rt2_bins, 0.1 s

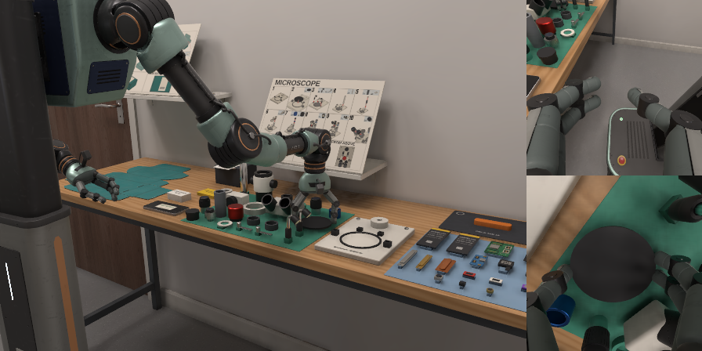R 484 -442 18, 0 0 -100, -61 79 0, 89, tips 0 -56 145, 12 51 146, -12 51 146. L 217 92 102, 0 -88 -47, -100 0 0, 30, tips 0 24 145, 12 -23 146, -12 -23 146. Base. Camera -751 -976 532, 84 47 -27, 48 -87 -3

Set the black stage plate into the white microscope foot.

0 128 128 128 128 128 128 107 128 128 128 128 127 128 128 127 128 128 128 128 128 128 128 195 128 128 128 128 128 128 128 128 128 128 128 128
